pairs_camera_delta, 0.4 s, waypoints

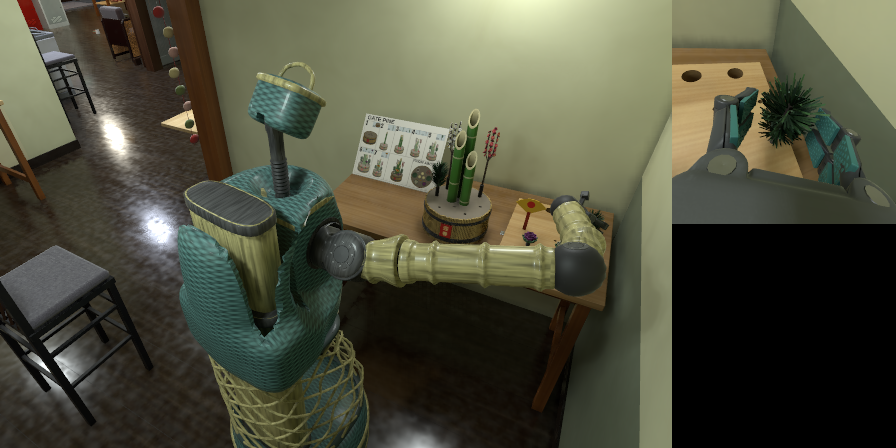R 883 -1 1482, 73 20 66, 50 51 -70, 74. Base. Camera 1020, -3 -80 -59

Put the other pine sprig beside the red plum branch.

position x=+0 y=+0 z=+0 rotation rx=+0.0 ry=+0.3 rz=-0.2 grip=-24 | base forward=+0 left=+0 turn_left=+0.0
